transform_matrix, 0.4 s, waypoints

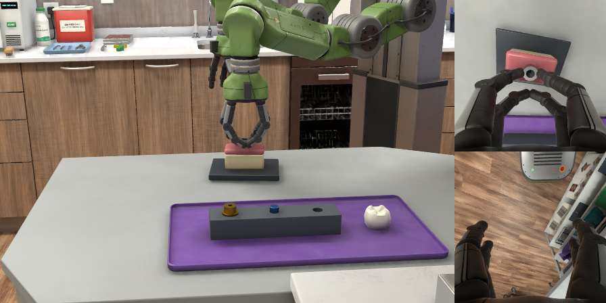R 357 -152 107, 0 0 -100, 0 100 0, 126, tips 18 -74 147, 18 74 147, -18 74 147, -18 -74 147. L 517 232 80, 0 -1 -100, -92 39 0, 16, tips 18 16 147, 18 -16 146, -18 -6 142, -18 5 142. Base. Camera 1099 1287 449, -43 -85 -31, -89 46 -1
right matrix: -1.000 0.000 -0.002 0.357 0.000 1.000 0.000 -0.152 0.002 0.000 -1.000 0.107; gripper: 0.126; thumb: 0.018 -0.074 0.147; index: 0.018 0.074 0.147; middle: -0.018 0.074 0.147; ring: -0.018 -0.074 0.147
left matrix: -0.392 -0.920 -0.004 0.517 -0.920 0.392 -0.007 0.232 0.008 0.001 -1.000 0.080; gripper: 0.016; thumb: 0.018 0.016 0.147; index: 0.018 -0.016 0.146; middle: -0.018 -0.006 0.142; ring: -0.018 0.005 0.142
base: 0.000 0.000 0.000

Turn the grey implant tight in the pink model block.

right matrix: -1.000 0.000 -0.001 0.357 0.000 1.000 0.000 -0.152 0.001 0.000 -1.000 0.107
left matrix: -0.975 -0.224 -0.002 0.527 -0.224 0.975 0.001 0.220 0.002 0.002 -1.000 0.080; gripper: 0.002; thumb: 0.018 -0.002 0.139; index: 0.018 0.008 0.136; middle: -0.018 0.005 0.137; ring: -0.018 -0.005 0.137
base: 0.001 0.000 -0.001
